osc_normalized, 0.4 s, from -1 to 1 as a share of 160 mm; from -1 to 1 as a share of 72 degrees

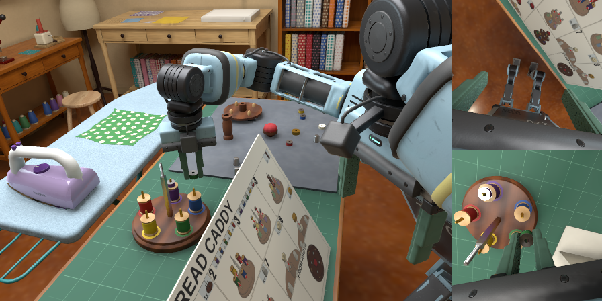R 496 -353 145, 0 0 -100, -98 19 0, 19. L 362 53 299, 0 0 -100, 0 -100 0, 110. Base. Camera 618 301 592, -25 -82 -52, -94 33 -7

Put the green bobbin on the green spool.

[0.271, 0.261, -0.133, -0.001, 0.004, -0.007, 0.71, 0.000, 0.000, 0.000, 0.000, 0.000, 0.000, -1.00, 0.000, 0.000, 0.000]
